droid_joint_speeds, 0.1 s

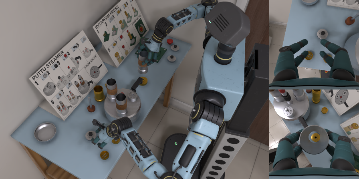R joints 32 78 -37 138 73 -64 104, 412 -193 960, 38 35 -86, 67 -74 0, 38, tips 19 -27 131, 19 28 131, -19 28 131, -19 -28 131. L joints 20 63 -33 120 42 -65 129, 509 279 881, 56 -6 -83, -11 -99 0, 32, tips 19 24 131, 19 -24 131, -19 -24 131, -19 24 131. Torso joints 694. Base. Camera 186 820 2022, 16 -59 -79, -96 -26 0

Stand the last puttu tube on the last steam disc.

[0.66, -1.12, -0.38, -0.23, -0.21, -0.89, 0.39, 0.79, 0.000, 0.000, 0.000, 0.000, 0.000, 0.000, 0.000, 0.000, 0.000, 0.000, 0.000, 0.000, 0.00, 0.00, 0.00, 0.00, 0.00, 0.00, 0.00, 0.72, 0.000, 0.000, 0.000, 0.000, 0.000, 0.000, 0.000, 0.000, 0.000, 0.000, 0.000, 0.000, 0.000, 0.000, 0.000, 0.00]
